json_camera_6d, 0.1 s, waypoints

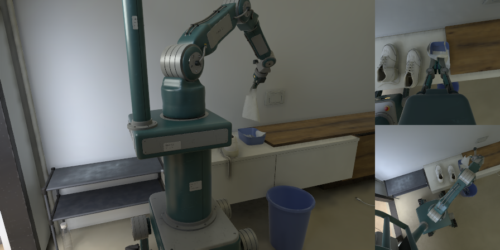R 376 -216 1431, -11 56 82, 98 -10 19, 0. Base. Camera 1052, -3 -96 -29
{"arm": {"position": [0.376, -0.216, 1.431], "rotation": [-0.187, -0.822, 0.538, 0.977, -0.097, 0.192], "gripper": 0.000}, "base": [0.000, 0.000, 0.000]}

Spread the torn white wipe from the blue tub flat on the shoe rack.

{"arm": {"position": [0.367, -0.215, 1.430], "rotation": [-0.189, -0.822, 0.537, 0.975, -0.094, 0.200], "gripper": 0.000}, "base": [0.000, -0.001, 0.000]}
